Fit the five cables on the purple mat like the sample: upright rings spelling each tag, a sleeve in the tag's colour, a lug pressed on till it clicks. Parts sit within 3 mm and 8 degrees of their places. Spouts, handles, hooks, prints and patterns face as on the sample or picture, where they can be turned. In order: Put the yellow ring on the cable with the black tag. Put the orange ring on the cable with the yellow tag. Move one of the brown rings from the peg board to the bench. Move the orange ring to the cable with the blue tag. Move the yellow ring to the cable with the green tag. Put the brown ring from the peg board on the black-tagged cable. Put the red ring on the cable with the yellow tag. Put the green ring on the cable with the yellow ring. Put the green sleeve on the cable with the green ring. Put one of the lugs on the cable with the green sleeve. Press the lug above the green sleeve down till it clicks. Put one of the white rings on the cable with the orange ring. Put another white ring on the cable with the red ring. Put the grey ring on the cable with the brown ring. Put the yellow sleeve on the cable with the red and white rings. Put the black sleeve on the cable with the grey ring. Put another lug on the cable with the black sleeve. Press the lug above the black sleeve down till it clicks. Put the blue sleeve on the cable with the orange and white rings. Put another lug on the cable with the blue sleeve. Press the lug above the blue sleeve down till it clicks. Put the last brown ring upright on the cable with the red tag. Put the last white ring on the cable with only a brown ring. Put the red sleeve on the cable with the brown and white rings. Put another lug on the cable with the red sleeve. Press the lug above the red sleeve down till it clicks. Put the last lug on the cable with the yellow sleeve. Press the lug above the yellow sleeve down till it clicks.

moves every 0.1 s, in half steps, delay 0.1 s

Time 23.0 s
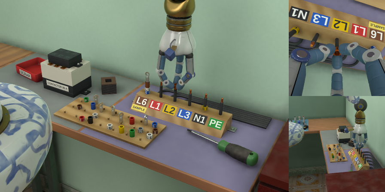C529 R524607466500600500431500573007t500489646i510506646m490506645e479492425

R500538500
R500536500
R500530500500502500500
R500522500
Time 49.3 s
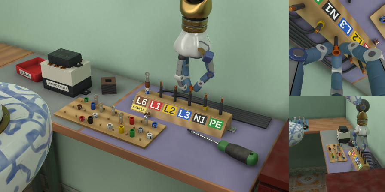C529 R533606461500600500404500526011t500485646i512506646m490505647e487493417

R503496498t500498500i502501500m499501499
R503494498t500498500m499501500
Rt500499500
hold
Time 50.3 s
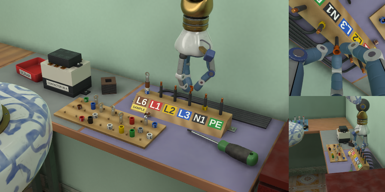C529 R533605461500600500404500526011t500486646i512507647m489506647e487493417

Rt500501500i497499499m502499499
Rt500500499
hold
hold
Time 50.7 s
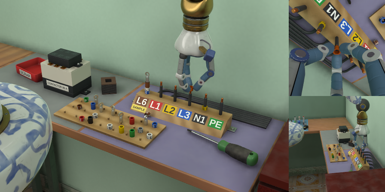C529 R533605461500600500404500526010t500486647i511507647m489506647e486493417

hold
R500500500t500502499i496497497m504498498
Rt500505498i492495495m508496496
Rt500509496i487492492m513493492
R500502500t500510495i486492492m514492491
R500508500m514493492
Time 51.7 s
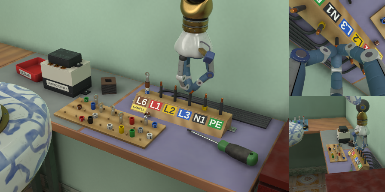C529 R533606461501600500404500526001t500492643i508503645m493504644e487494417

R496568500t500498503
R493574500498498504500
R503504505498500501500
hold
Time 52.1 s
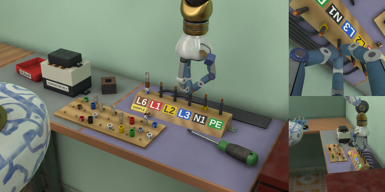C529 R535608460503600501404503526004t500496638i512507646m489507647e488495418

Rm509496495
Rt500501500i488497495
Rt500503498i487497494m508497495
R501504502501500502500i486496494m509497496
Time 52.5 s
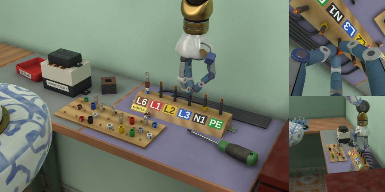C529 R535607461502600500404502526007t500491644i514504647m490504646e487494418

R501504502502500503500t500501499i488498495m506498497
R501502502500500504500t500498501i490499496m504499498
Rt500497502i492500497m503500499
R499500503t500497502i493500498m503500499
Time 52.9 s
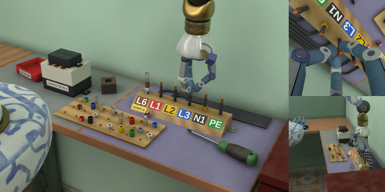C529 R535607461500600500404500526006t500492643i514504647m490504646e488495417

R499496503i494501498m502500499
R499494503t500498501i495501499m501500500
R501492502
R501490502t500498501i494499498m502500499
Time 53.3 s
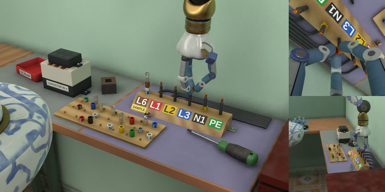C529 R535607461500600500404500526009t500489645i514506647m490504646e488495417

R501490502
R500490500i496498498
R500492500m501500500
hold
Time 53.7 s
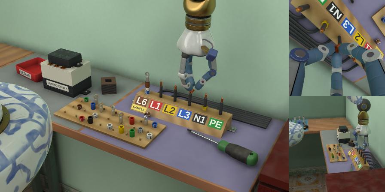C529 R535605461500600500404500526006t500487646i510506646m491504646e487494416

hold
Rt500501501i500500501m500500501
Rt500504501i497498501m503499501
Rm503498501
Rt500505500i496498500m505498500
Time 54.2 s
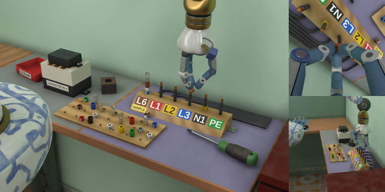C529 R535604461500600500404500526005t500488647i509505647m492505647e487493416

R500498500t500506500i500500499
R500498500t500502499i497499498m503499498
R500498500
Rt500502499i495497499m504497498
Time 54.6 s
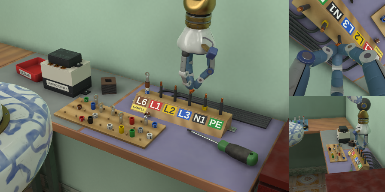C529 R535604461500600500404500527000t500493648i508505647m494504648e487493416

hold
R500498500t500501499i498499499m502499499
R500496500t500495499i504502499m496502499
R496496498t500489499i509505499m490505499
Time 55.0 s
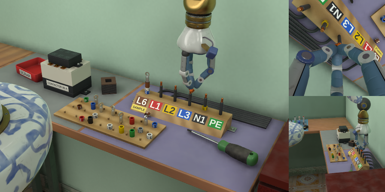C529 R535603461500600500404500527000t500492648i507504648m494504648e487493416

R490498495t500489499i510506499m489506499
R490498495t500492500i508505500
hold
hold
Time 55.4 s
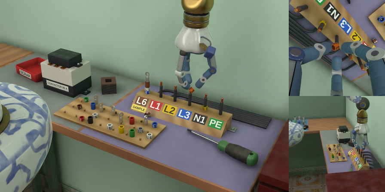C529 R533603460500600500404500527021t500481646i516509646m484509646e486492416

hold
R501502502500486500500
R501504502500472500500
R500504500500466500500
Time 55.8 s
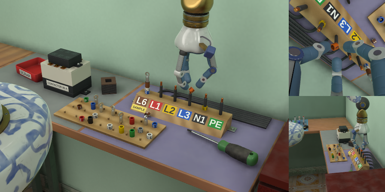C529 R533603460500600500403500523025t500480647i517510646m482510646e486492416

R502502499500466500500
R502504499500466500500
R501504502500466500500
R500504500500468500500
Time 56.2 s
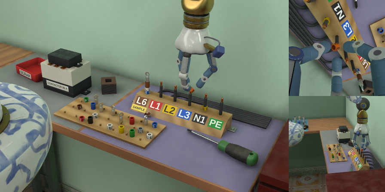C529 R533604461500600500400500499025t500480647i518510646m482510646e488493414

R500504500500470500500
R500502500500480500500
hold
hold
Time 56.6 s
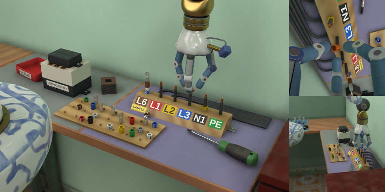C529 R534605461500600500402500479025t500480647i518510646m482510646e490494413

R502500499
R502502499
R502508499
R501516497
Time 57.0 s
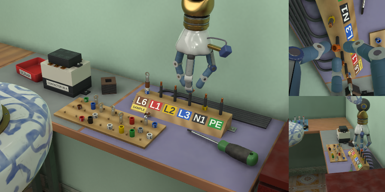C529 R534605461500600500402500478025t500480647i518510646m482510646e490494413

R499520498
R499518498
R498512501
hold
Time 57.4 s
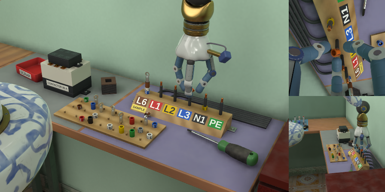C529 R534608460500600500402500478025t500480647i518510646m482510646e491496414

hold
R499500498
hold
hold
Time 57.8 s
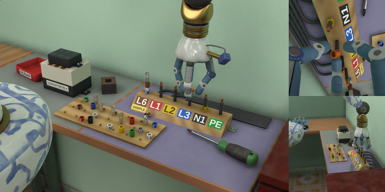C529 R534609460500600500402500478025t500480647i518510646m482510646e491496414

R498498501
R496496500
R494496499
R496496500
R497496499
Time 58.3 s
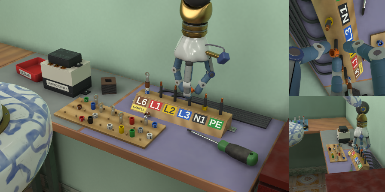C529 R533609460500600500402500478025t500480647i518510646m482510646e490495414

R497494499
Rt500501500
hold
hold
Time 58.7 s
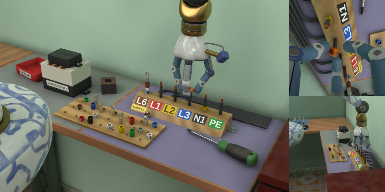C529 R532608460500600500402500478025t500479647i518510646m482510646e490495413

R503502501t500502499
R506504501
R506506501t500502499
R501508502
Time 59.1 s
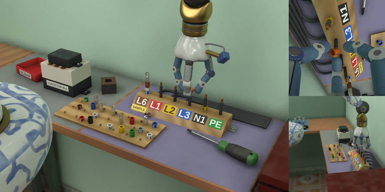C529 R533608460500600500402500478024t500480646i518510646m482510646e490495414

R497504499t500499500
R494500499
R494496499
hold
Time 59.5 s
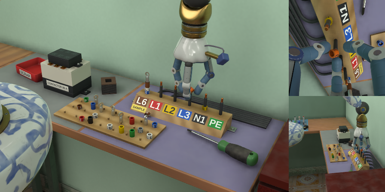C529 R533609460500600500402500478025t500480646i518510646m482510646e491496414

R497496499
R496496498t500501500
hold
hold
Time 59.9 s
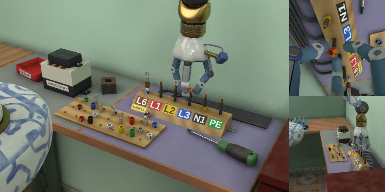C529 R532608460500600500402500478026t500478647i518510646m482510646e490495414

hold
R497498499
R496496500t500503499
hold
hold
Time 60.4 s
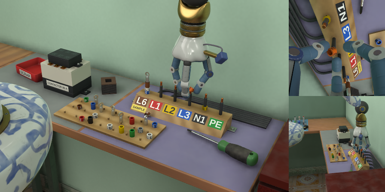C529 R532608460500600500402500478026t500478647i518510646m482510646e490494414

hold
hold
R499498498t500503499
R497498499
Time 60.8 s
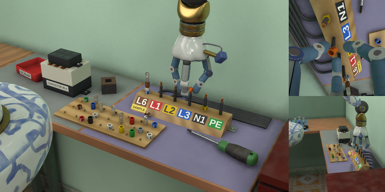C529 R531608460500600500402500478025t500479647i518510646m482510646e490494414

R497498499
hold
hold
hold
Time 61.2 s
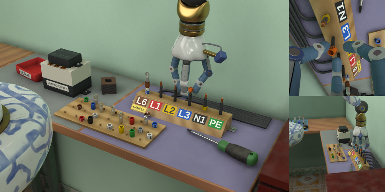C529 R531608460500600500402500478025t500479647i518510646m482510646e490494413

R500498500
R503498501
R504498500t500504499
R507498500
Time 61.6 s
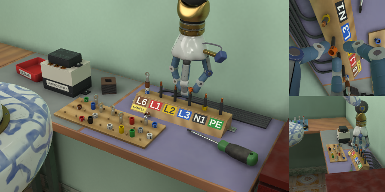C529 R532608460500600500402500478025t500480647i518510646m482510646e490494413

R507496500
R507494500t500501500
R504494500
R503494501t500498500
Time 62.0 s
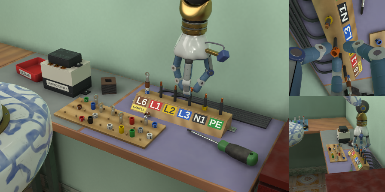C529 R533607460500600500402500478023t500483646i518510646m482510646e490494413

hold
Rt500498500
hold
hold
R498500504
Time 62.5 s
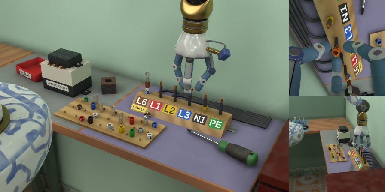C529 R533606460500600500402500478024t500480646i518510646m482510646e490494413

R494500506
R493500504
R494500502
R494500499
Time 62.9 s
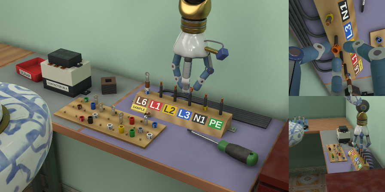C529 R532607461500600500402500479024t500480646i518510646m482510646e490494414

hold
hold
R499498498
R503498498
R508498497
